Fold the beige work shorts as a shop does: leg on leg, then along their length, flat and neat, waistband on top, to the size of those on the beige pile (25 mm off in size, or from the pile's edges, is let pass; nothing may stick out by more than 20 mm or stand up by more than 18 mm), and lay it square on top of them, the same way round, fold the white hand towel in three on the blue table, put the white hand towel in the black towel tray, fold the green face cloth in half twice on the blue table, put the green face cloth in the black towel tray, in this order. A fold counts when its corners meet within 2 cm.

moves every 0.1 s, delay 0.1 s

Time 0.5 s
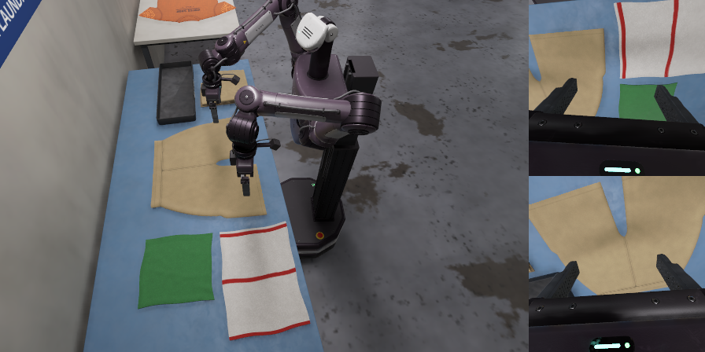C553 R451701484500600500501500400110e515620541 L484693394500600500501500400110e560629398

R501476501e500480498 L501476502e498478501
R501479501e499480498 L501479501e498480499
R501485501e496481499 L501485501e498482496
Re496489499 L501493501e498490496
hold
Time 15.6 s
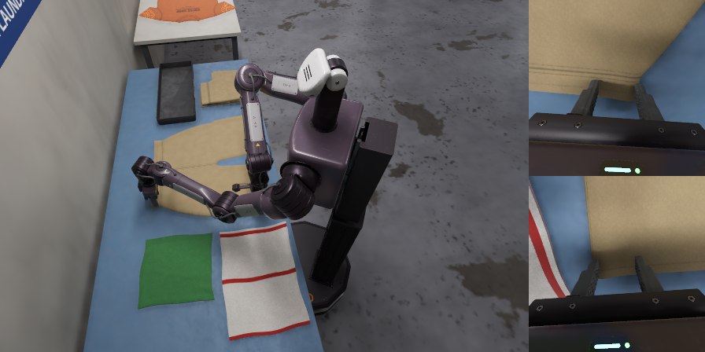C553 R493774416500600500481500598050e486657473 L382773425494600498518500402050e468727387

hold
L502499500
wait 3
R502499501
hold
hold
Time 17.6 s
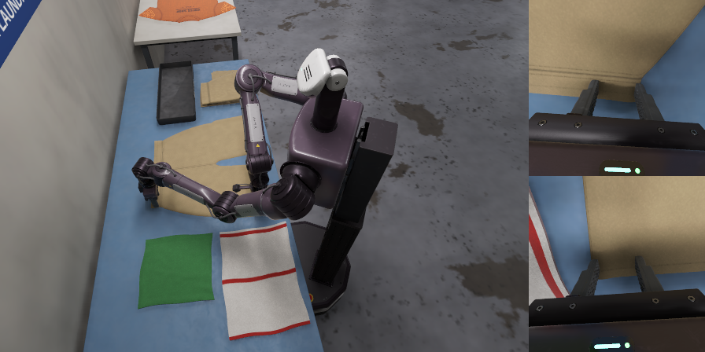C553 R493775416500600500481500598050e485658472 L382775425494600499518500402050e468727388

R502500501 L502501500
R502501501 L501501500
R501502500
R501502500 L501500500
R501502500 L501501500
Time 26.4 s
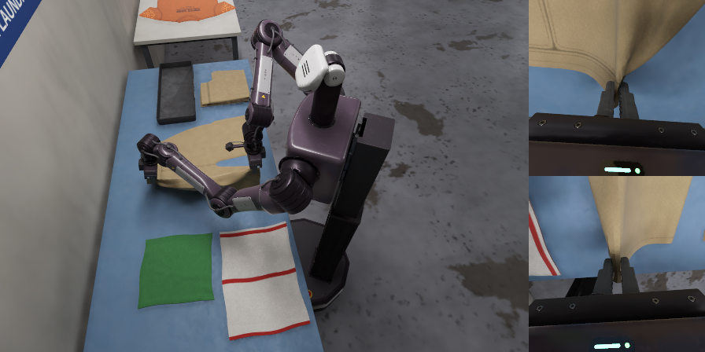C553 R488741439501600500481500598011e501635503 L380757438478597496518500402007e466726392

L503500485 B508488500
L504499485 B508487500
L504499485 B508487500
L504499485 B508487500
L504499484 B509486500
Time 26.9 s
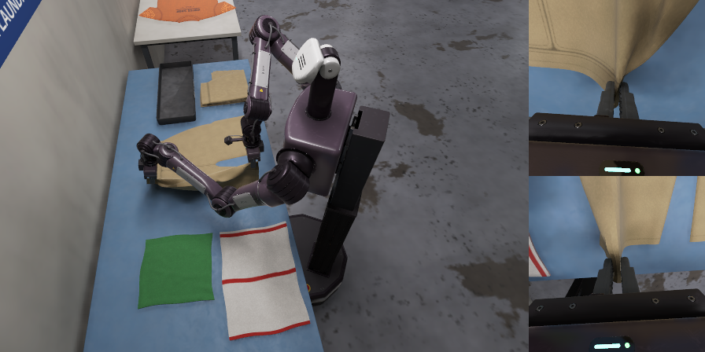C553 R486741448501600500481500598011e499635511 L380757438478597496518500402007e466730395

L504499484 B509487500
L504499485 B508488500
L504499486 B507488500
L504499487 B507488500
L503499489 B506490500
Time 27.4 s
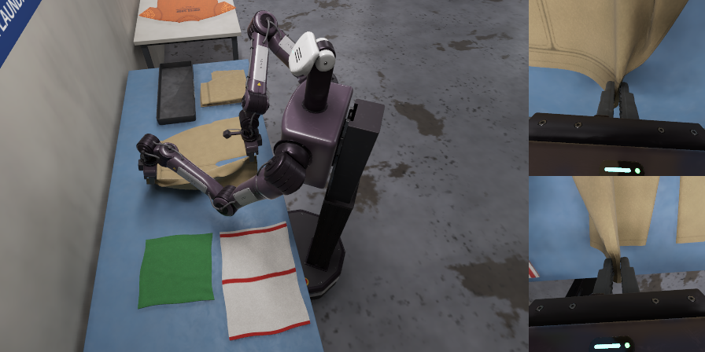C553 R484741455501600500481500598011e498635519 L380757437478598496518500402007e467733398

L503499490 B506491500
L503499490 B505493500
L502499492 B504494500
L502499495 B503495500
L502499497
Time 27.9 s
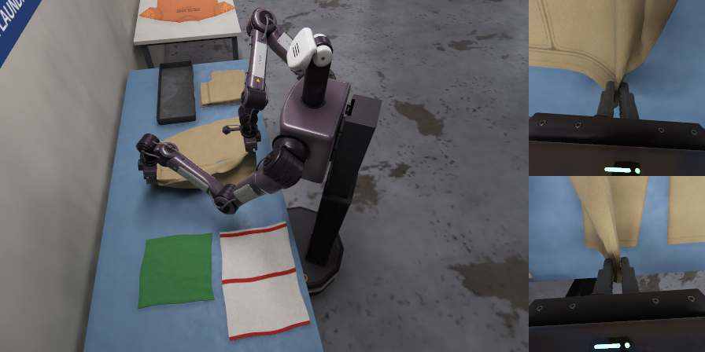C553 R483741460501600500481500598011e496635524 L379757438478598496518500402007e467735401

L501499498 B501499500
hold
hold
hold
hold
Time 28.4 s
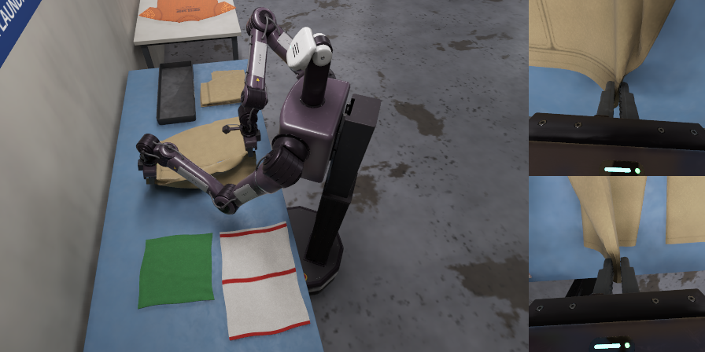C553 R483741461501600500481500598011e496635525 L379757437478598496518500402007e467735401

hold
hold
hold
hold
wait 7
B502497500
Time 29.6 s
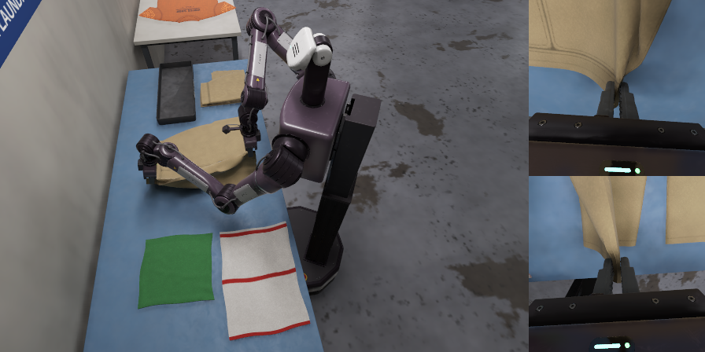C553 R483741461501600500481500598011e496635525 L379757437478598496518500402007e467735401

B506489500
B513477500
B520466499
B525457499
B528451499
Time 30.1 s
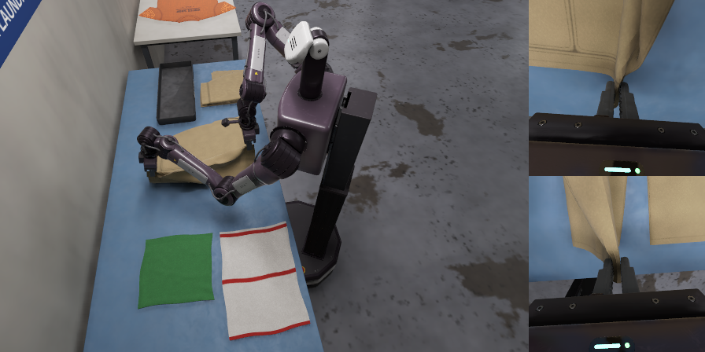C553 R481741474500600500481500598011e495635536 L377757450478598496518500402007e465735412

B529448499
B529449499
B528452499
B525457499
B520465499
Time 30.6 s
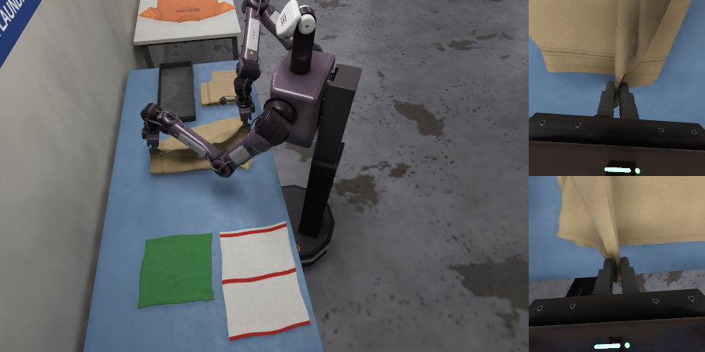C553 R476741506501600500482500598011e490635567 L372757483478597496518500402007e460735444

B514475500
B508487500
hold
hold
hold
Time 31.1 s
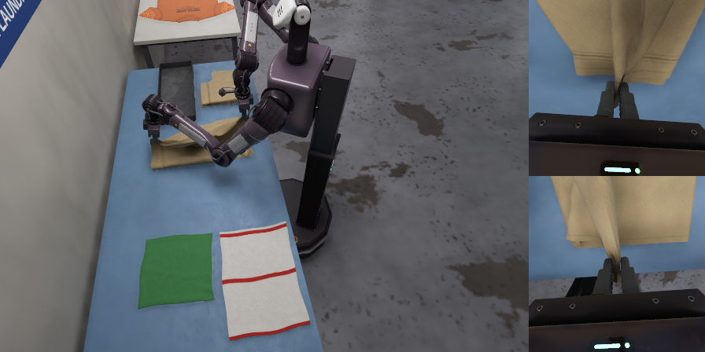C553 R474741517500600500482500598011e487635580 L370757494478597495518499402007e458735457

hold
hold
hold
hold
hold
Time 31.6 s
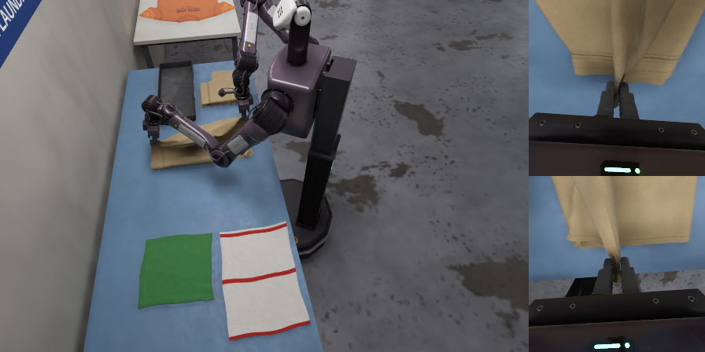C553 R474741517501600500482500598011e488635580 L370757494478598496518500402007e458735457

hold
hold
hold
R501497504499500500500 L501499501499500500500
R500493507498500500500 L501499500498500500500
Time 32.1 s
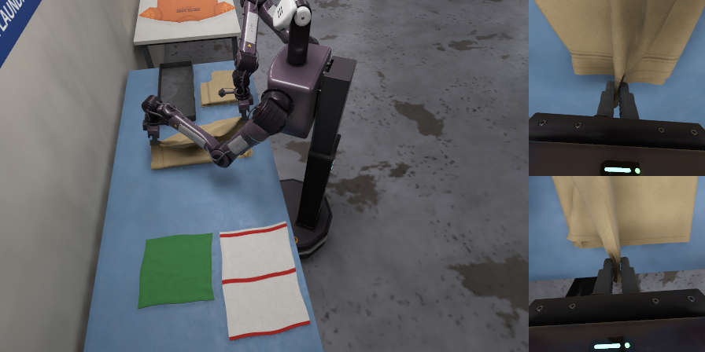C553 R474741517501600500482500598011e488635580 L370757493478598496518500402007e458735457

R500492509497500500500 L501498500497500500500
R500492509496500500500 L501498501496500500500
R500492511496500499500 L501499501496500499500
R499492512496500499500 L501499501496500499500
R499493512496500499500 L501499501495500499500
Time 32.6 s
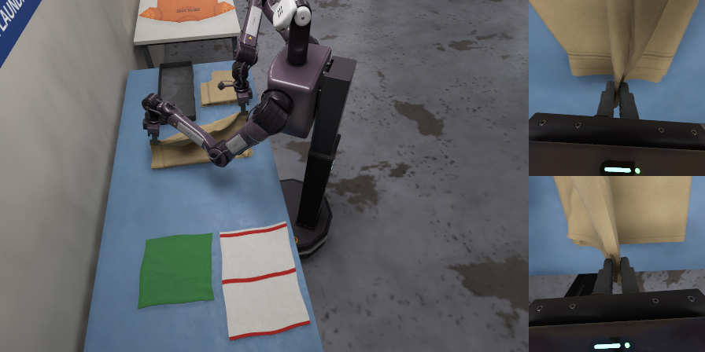C553 R473737522501600493482507598011e493635590 L370757493479597489518493402007e455734456

R499495512495500499500 L501499501495500500500
R499498513495500499500 L500499501495500500500
R500500513495500499500 L500500501495500499500
R499504513494500499500 L500501501494500498500
R499508513494500499500 L501502501494500498500
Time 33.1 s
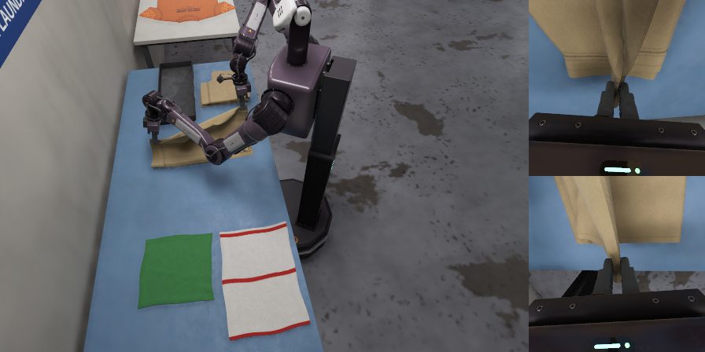C553 R472736529503599483482517597011e501638601 L370758494481596480518483403007e452731456

R499512514494501499500 L501504502494500499500
R499514513494501499500 L500505502494500499500
R499517513494500499500 L500506502494500499500
R499518512493500499500e509515513 L500506502494500499500
R499519511493500499500 L500507502493500498500
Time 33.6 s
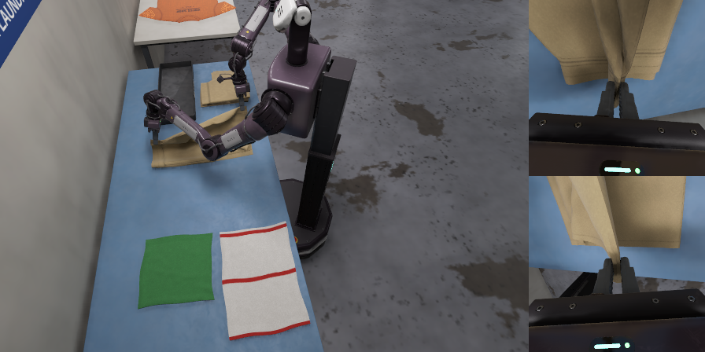C553 R471743535505596473483528595011e508647611 L369760495484594469517472406007e449727458

R499518510494500499500 L499505502493500498500
R499517508494500499500 L500506501494500499500
R499516507493500499500 L500506501494500499500
R500516506493500499500e507520510 L501505501493500499500
R500516506493500499500e506524509 L501505501493500499500
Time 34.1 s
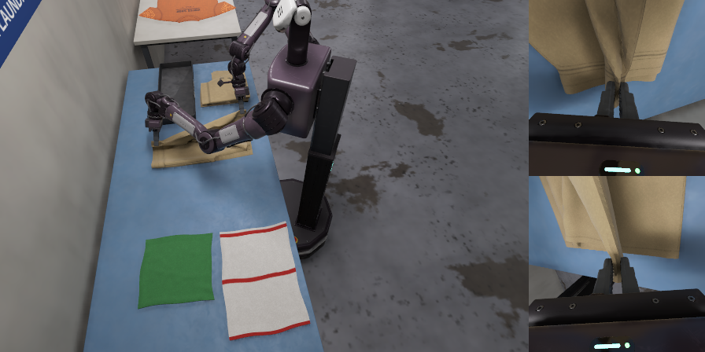C553 R470753541508591460484540590011e512655617 L369764497487590457516460410007e446723463

R500516505494500499500 L500505500494500498500
R500515504494500499500 L500505500494500498500
R500515503494500499500e503518505 L500505500494500499500
R501515503495500499500e503520505 L501505500495500499500
R501514502495500499500e501517503 L501504500495500499500
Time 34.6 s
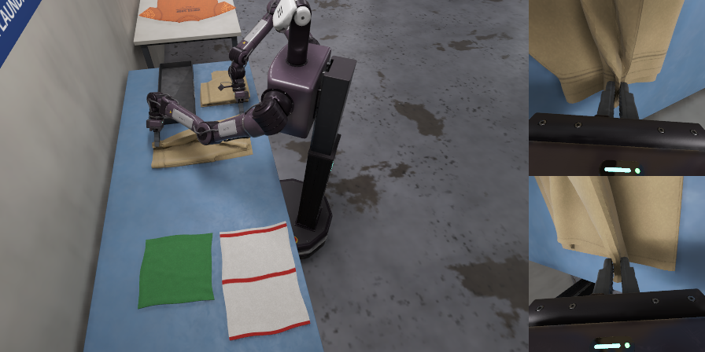C553 R469763544510585448485553584011e515666621 L368768498490583446515447416007e444717469

R500513502495501499500e499512500 L501504499495500499500
R500512501496501500500 L501504499496500499500
R501511501496500500500 L501504499496500500500
R501509500497500499500 L501503498497500500500
R501507500498500499500 L501501498498500500500
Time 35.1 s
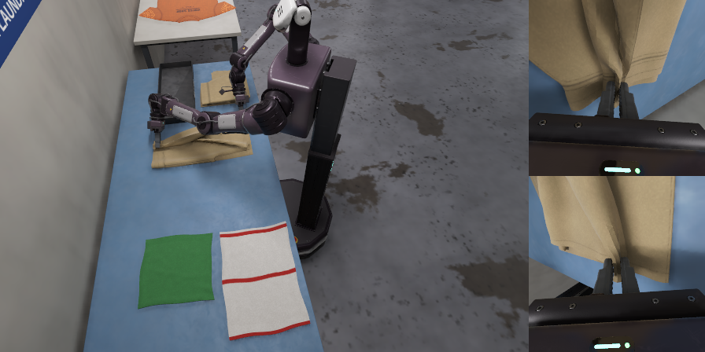C553 R469770545510580441486559579011e516673622 L368771498492579439515440421007e444711477

R501504499 L502500498
L502500498499501500500
R500499499500500500500 L502500497
L502499497500500500500
hold
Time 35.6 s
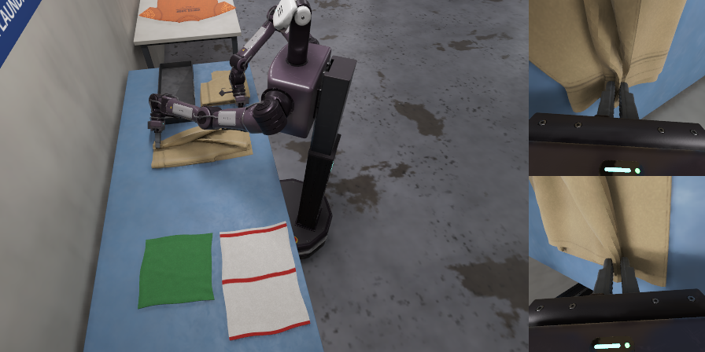C553 R469772546511579440486561578011e515674622 L368771499492577437514438423007e444708481

hold
hold
hold
Le498498498
hold
Le497494500
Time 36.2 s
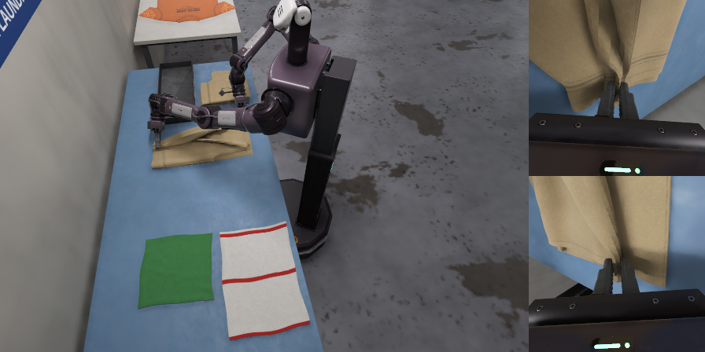C553 R469772546511579440486561578011e515674622 L368771499492577437514438423007e444707481

R501496497 L503498497501500500500
R502491495501500500500 L503496496502500501500
R502487493 L503494495503501501500
R502485491502500501500 L503493495503501501500
R503483490 L502492494503500501500
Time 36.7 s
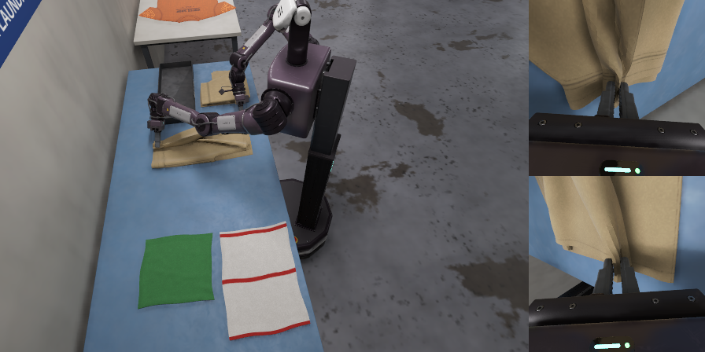C553 R469769544511579440486561578011e516673622 L368770498491579439514440421007e443711475

R503481490502500500500 L502491494503500501500
R503479488502500500500 L503491494504500501500
R503478486502499500500 L502490494504501501500
R503477485503499500500 L502489493504501501500
R503477484503500501500e494487496 L502490492504500502500
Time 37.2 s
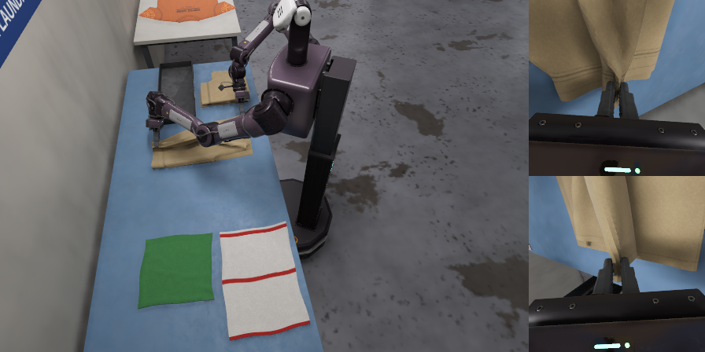C553 R470757537510582444485557581011e516669622 L369765496489583445515447417007e444718467

R504477483502500501500e493486494 L503489492505500502500
R504476482502500500500 L503488491505500501500
R504476481503500500500 L502489491505501501500
R504477481503500501500 L502489491505501502500
R504477480503500501500 L503489490505500502500
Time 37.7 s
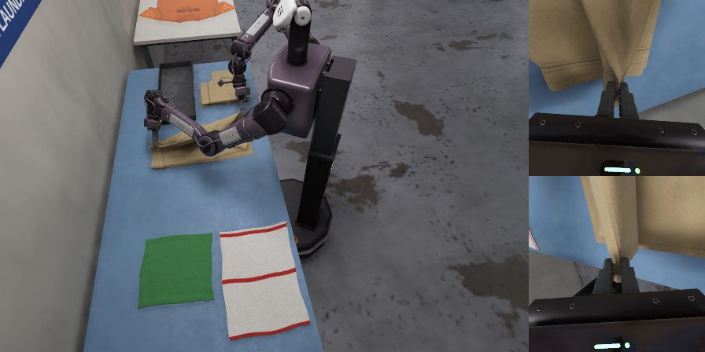C553 R472744528509585448485552584011e513662619 L370759491486587453515455412007e446723461

R505478479503500501500 L503489490505500502500
R505479478503500500500 L502489490505500501500
R505479478503500500500 L503489489506500501500
R505480477503500501500 L503489488506500502500
R505481477502500501500 L503489488506500502500
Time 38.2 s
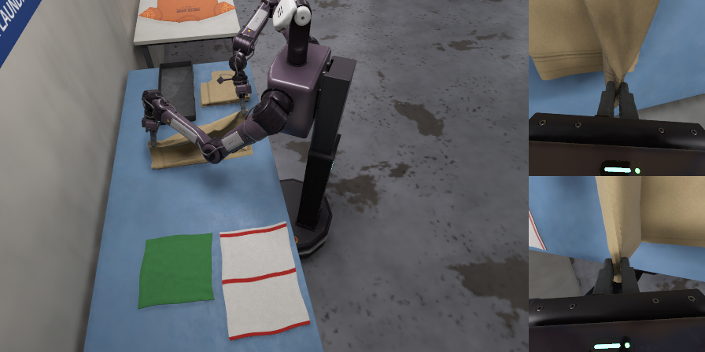C553 R474732516508588454484547587011e506655613 L371754486483591463516466408007e450728456

R505481477502499501500 L503490488506500501500
R505482477503499500500e485484481 L503490488505500501500
R505484478503500500500e486484480 L503490488505500502500
R505485478502500501500e488487481 L503491487505500502500
R505486479502500501500 L504492488504500501500
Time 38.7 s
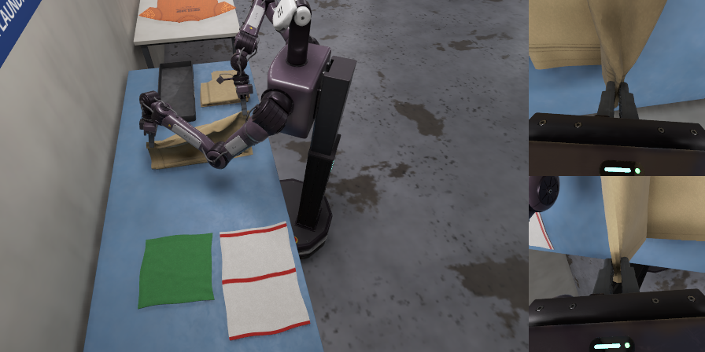C553 R476723504508591459483542589011e498646604 L372748479480594473517477404006e454733453

R505488481502500500500 L504492490504500501500
R504489482502500500500 L503493490504501501500
R503490483 L502494491503500501500e503502504
R504492485501500501500 L502494492503500501500e502501504
R504493488501500501500 L503494493503500501500e501501500
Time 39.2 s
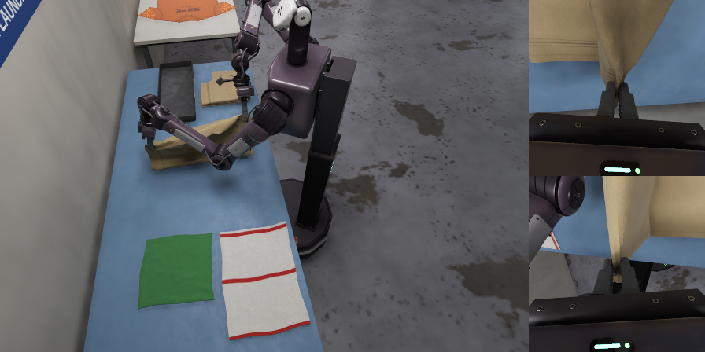C553 R478717493507592462483539591011e492641593 L373745473479596481517484403006e457735453

R503495492 L503496495
hold
R502499501500500500500
hold
hold
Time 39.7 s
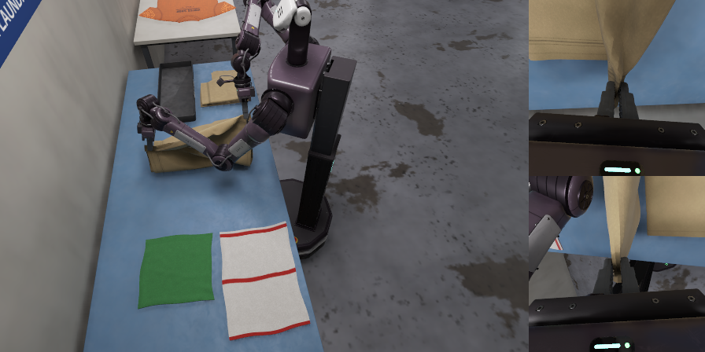C553 R478716491507593463483538591011e490639590 L373744472478596483517486402006e458736453

hold
hold
L501499500
hold
hold
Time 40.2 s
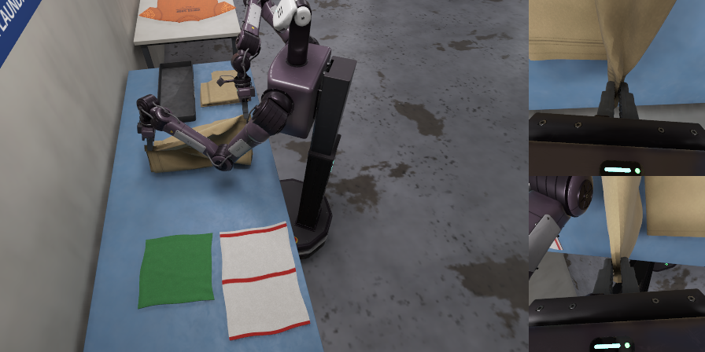C553 R478716491506593463483538591011e490639590 L373744472478596482517486403006e458736453

hold
hold
hold
hold
hold
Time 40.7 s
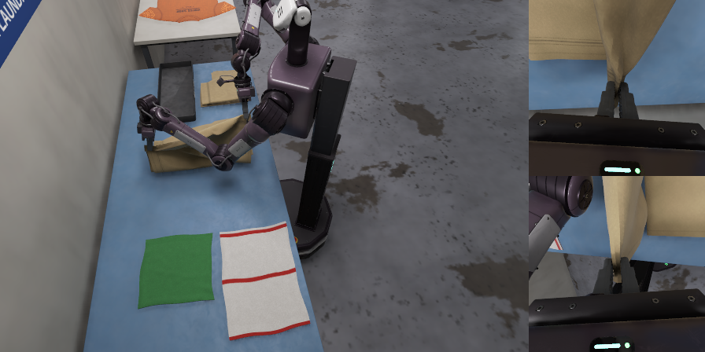C553 R478716491507593463483538591011e490639590 L373744472478596482517486403006e458736453

hold
hold
hold
hold
hold
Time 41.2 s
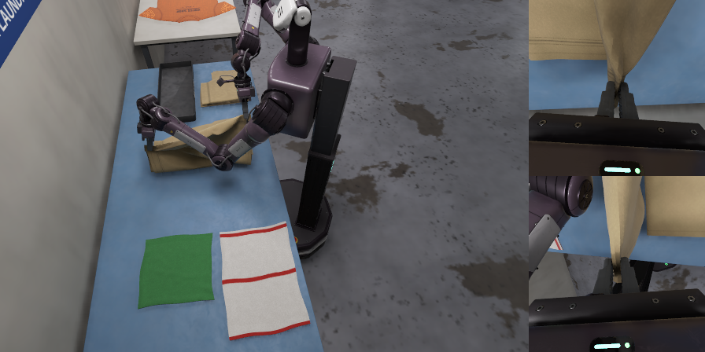C553 R478716491507593463483538591011e490639590 L373744472478596482517486403006e458736453

hold
hold
R501500504 L501499502
R500501508 L500500504499500500500
R499502511 L500500506
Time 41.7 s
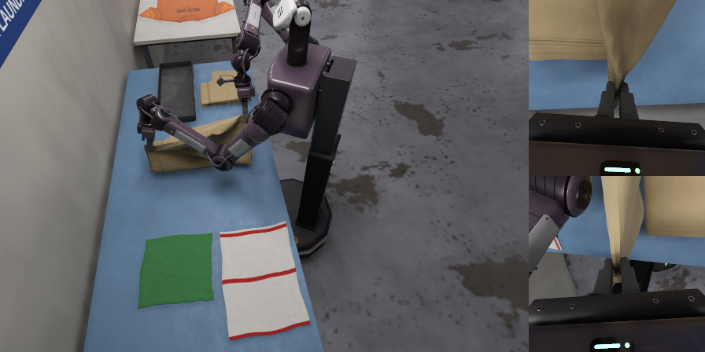C553 R478716491506593463483538591011e491639590 L373744472478596482517486403006e458736453

R499503512499500500500 L500501506498500500500
R500504513 L500501507498500500500
R499504514499501500500 L500501507498500500500
R499504515 L500502507498500500500
R499506516499500499500 L500503507498500500500
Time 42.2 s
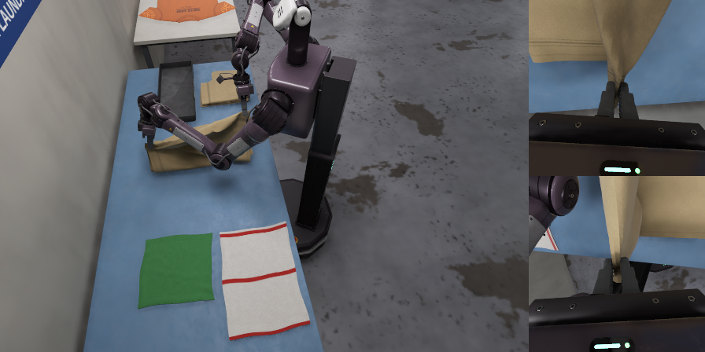C553 R477718498506592461484539591011e494642596 L372745476479595479517482403006e456735453

R499507516 L500503508498500500500
R499507516498500500500 L499503508497500499500
R499509516498500500500 L499503508497500499500
R499510516498500500500 L500504508497500499500
R498511517498500500500 L500504508497500499500
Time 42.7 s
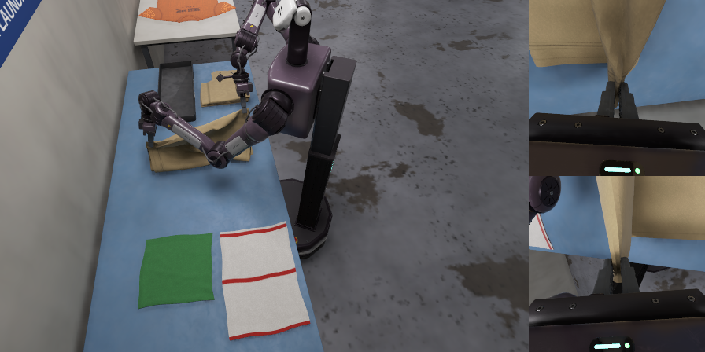C553 R476723507508591458484542589011e499646604 L372748480481594474517477404006e454733453

R498512517498500500500e512507513 L500505507496500499500
R499514517498500499500 L500506507496500499500
R499515516498500499500 L500506507496500499500
R499515516498500500500 L499506508496500499500
R498516517498500500500 L499506507496500499500
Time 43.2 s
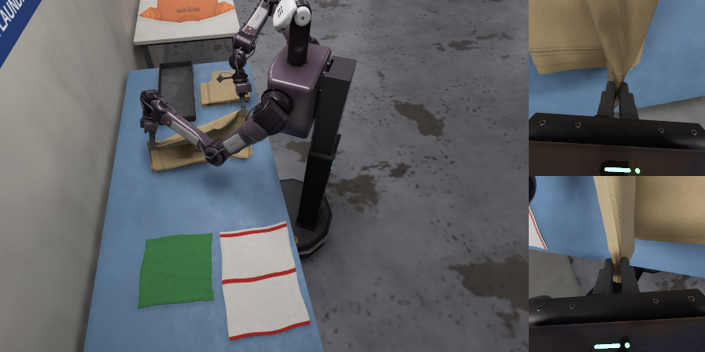C553 R474731517509589455484546587011e505652612 L371751484483593466517469406006e451730455

R498516516497500500500 L500506507496500499500
R498516515497500500500 L500507507496500499500
R498516515497500499500 L500508507496500499500
R499517515497500499500 L500507506496500499500
R499517515498500500500 L500508506496500499500
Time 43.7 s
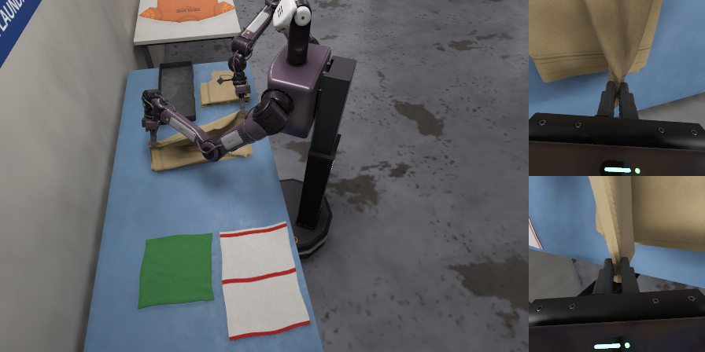C553 R472740525509586449485552584011e511659618 L370756488485590459516461409006e449727457

R498517514498500500500 L500508506495500499500
R499517513497500499500 L500508506495500499500
R498517513 L500508505496500499500
R499517512498500500500 L500508505496500499500
R499517511497500500500e503506502 L500507505496500499500
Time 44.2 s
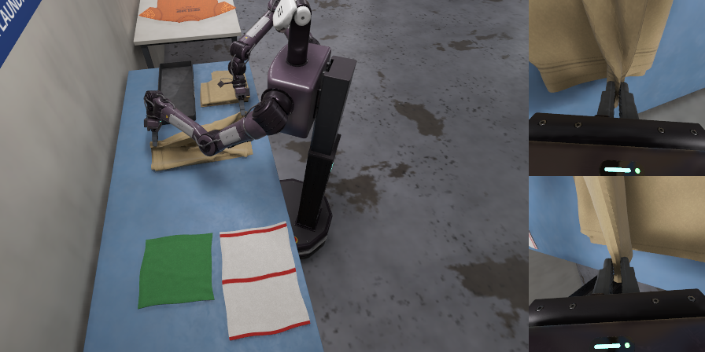C553 R471750533510583446485555582011e515665621 L370761492488586451515453413006e446723461

R499517511497500500500 L500507504496500499500
R498516511498500500500 L500508503495500499500
R499516510498501499500 L500508503495500499500
R499515508498501499500 L500506504496500499500
R499514508498500500500 L501506503496500499500
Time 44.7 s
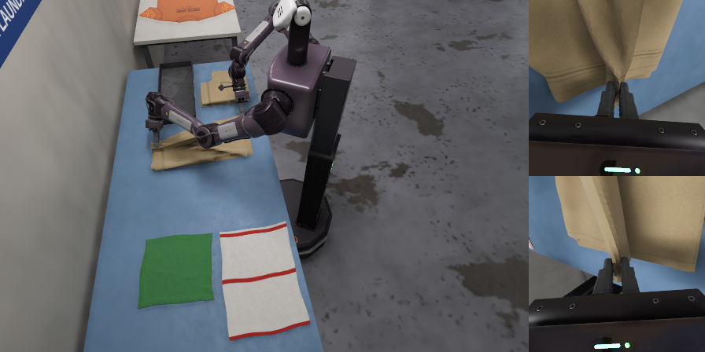C553 R470760540511580441486560579011e517669622 L369766495490582443515445418006e444718466

R500514507498500500500 L501506502496500499500
R500513506 L500506501496500499500
R500512506499500500500 L501505502497500500500
R500511505498500500500 L501505501498500500500
R500510504 L501504500497500499500
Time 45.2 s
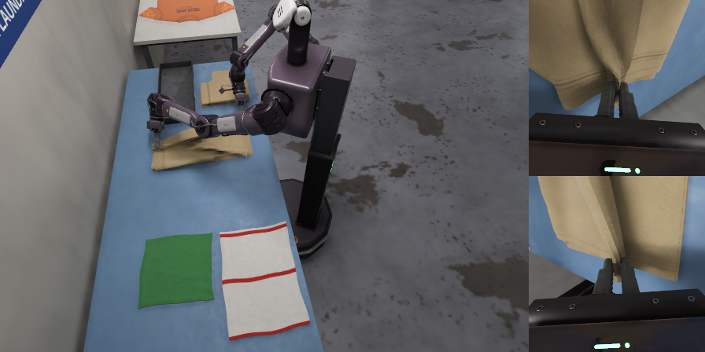C553 R469767543511578439486562577011e517673622 L369769496491578438514439422006e443712473

R500509504499500500500 L501503500
R500507503 L502502500498500500500
R501504501
R501501500
hold
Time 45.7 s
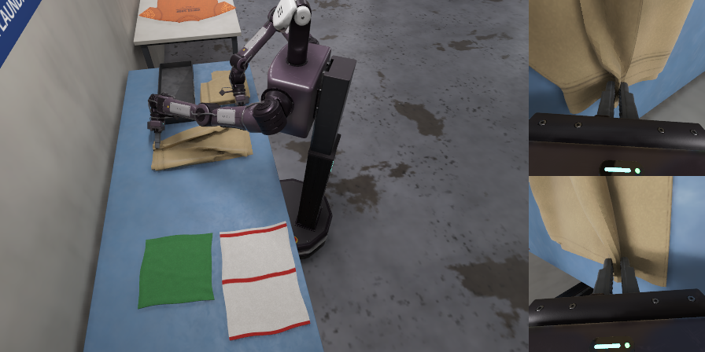C553 R469771546511577437486564575011e517675622 L368771498493575435514436425006e443704482

hold
hold
hold
R501499499500500500506 L503499497500500500505
hold
R501499499500500500510 L503498497500500500507
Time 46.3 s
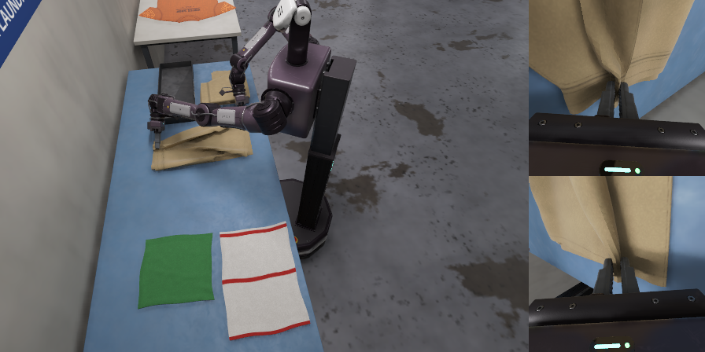C553 R469771546511577437486564576011e517675622 L368771498493575435514436425006e443704482

R501499499500500500505 L503498497
R500498499500500500503 L503497498500501500514
L503496498
R500498499501500500509 L504497497500500500506
R501497500 L504496498
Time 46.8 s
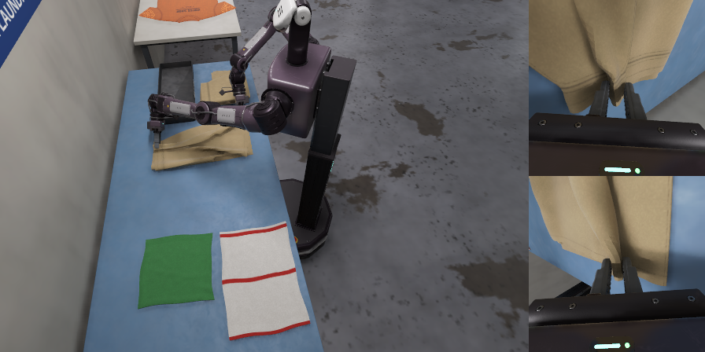C553 R469771546511577437486564575016e517675623 L368771498493575434513436425020e443703483

R501497500500500500505 L504496498500500501506
R500496500 L503495498
R500495500 L503495498
R500494501 L504493500
R500494502500500500504 L504493501501500500505
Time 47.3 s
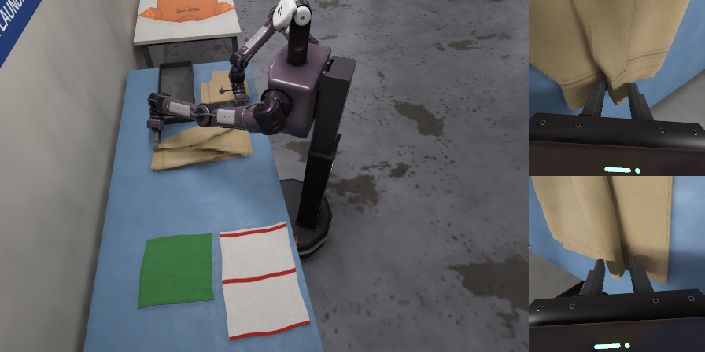C553 R469769546511577437486564576034e518674623 L368769498492575434514436425032e443705481

R500492504 L504492502
R500491505 L504490504500500500503
R500490506 L504489505
R499489506500500500505 L504488505
R499487506 L504486504
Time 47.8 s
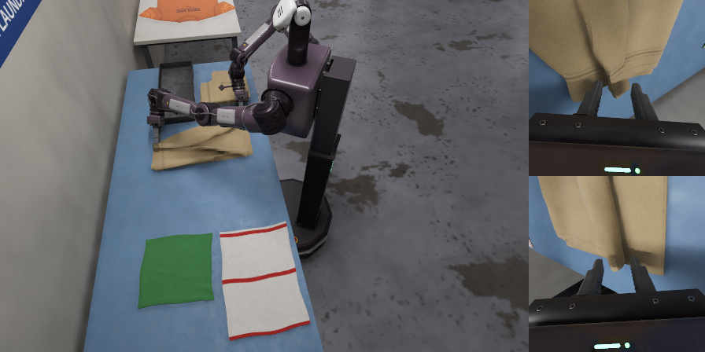C553 R468765549511577437486564575038e520672624 L369765501492575435514436425040e443704482

R499485505 L504484504500500500505
R499483506e503490500 L504483504
R500481506 L504481505
R500486504 L504486503
R501494501500500500503 L503493499
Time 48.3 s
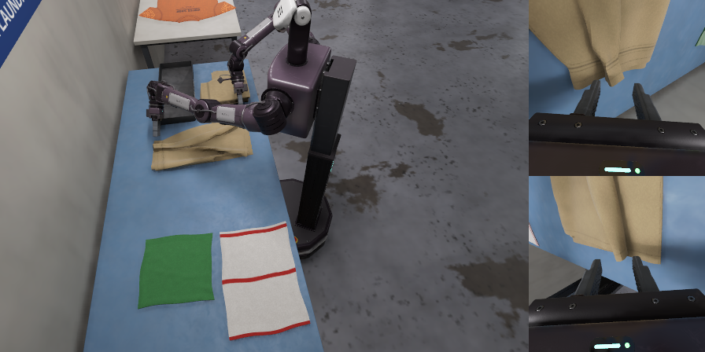C553 R468757553511577437486564575043e524668624 L369757505492575434514436425045e443701484

R500499499
hold
hold
hold
hold
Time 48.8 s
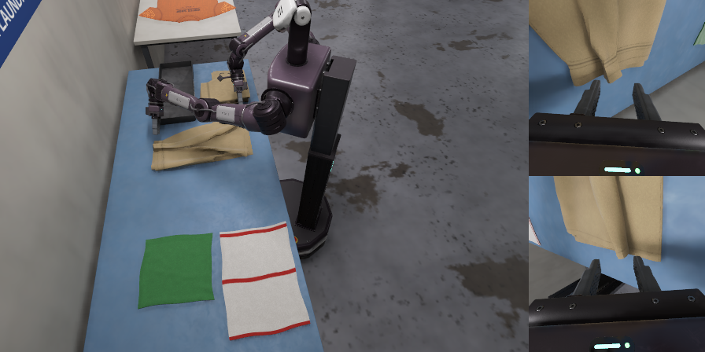C553 R467755553511577437486564575046e525668624 L369756506492575434514436425045e442700484

hold
hold
R500499498
R500499497
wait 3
R499500494503504498503 L505499496503496502503
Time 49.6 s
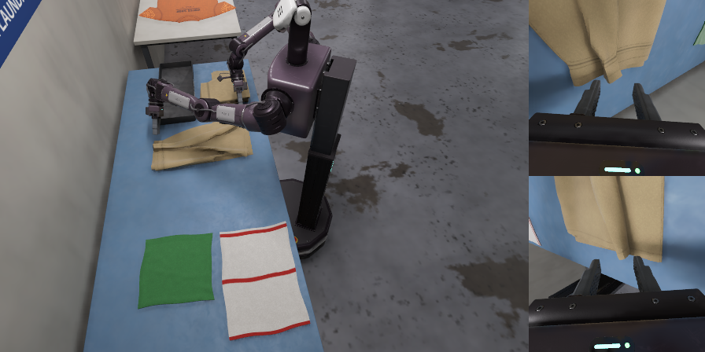C553 R467755553511577437486564575046e524668624 L369756506492575434514436425045e442700484

R497500490506508497505 L507500494506492504505
R496500488507509496500 L507501492507490505500
R496500487507510496508 L507500492507490506508
R495501487507510496500 L508500494508489506500
R496501488508511496503 L508501493508488506503
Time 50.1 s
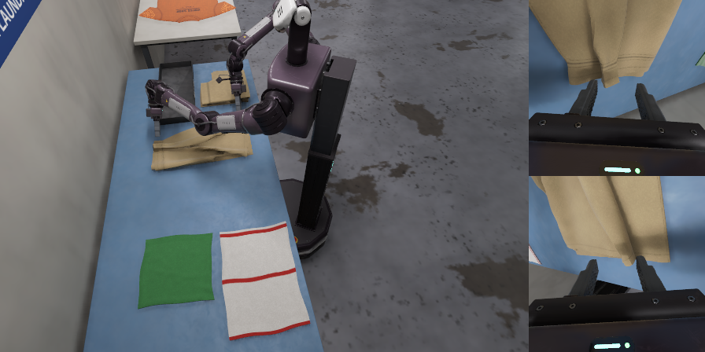C553 R465756548507583444503556583054e521667623 L372756503495582442531446422053e443710476

R495500487509512496500 L507501493508488507500
R495500486509512495504 L507501494508488507504
R494500485508512495500 L506502494509487507500
R494501486509512495503 L506503493510487508504e509516492
R495501486509513495500 L507503493510487508500e512518493
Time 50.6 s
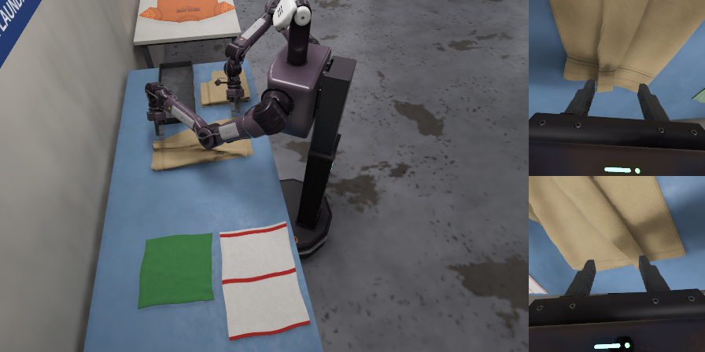C553 R462756541504590457527541587064e512666620 L375757501496590456556465425064e446720467

R495501485509514496504 L508502493509487507503
R495500485510513495500e472493481 L508500493508486507500
R494500486510513495503e470493476 L508499494509485507504
R494500485509514496500e473495476 L507501494509485506500
R495501485509515497504 L508502493509486504503e507509490
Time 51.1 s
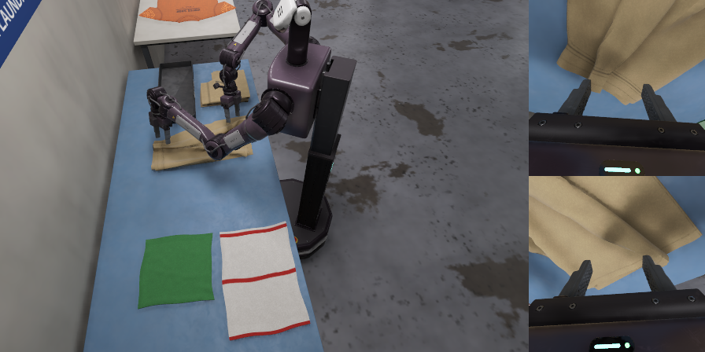C553 R458757533504596473552521583071e497663610 L379758497492595471578487439071e452730462

R494501486509515499500 L509502494509485502500e507508492
R494502486508515500500 L509502495509484501503
R493503486508516501500 L509503495509484500500
R493504486508516501506 L509503495509485499503
R494505486508515501500 L509504495509485499500
